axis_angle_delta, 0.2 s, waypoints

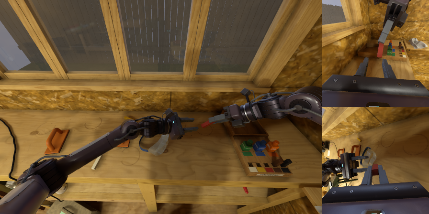R 501 -232 1223, 31 65 -69, 22 -76 -62, 16. L 507 -151 1190, 24 -95 -21, -97 -22 -15, 37. Base. Head 0 43. Camera 139 -2 1646, 73 0 -69, 0 -100 0

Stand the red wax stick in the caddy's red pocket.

right position: -0.2 -0.7 0.6; rotation: -0.99 0.10 0.00 0.4; gripper: 1.3
left position: 1.1 2.2 0.0; rotation: -0.25 0.36 0.90 7.9
base: 0.0 0.0 0.0
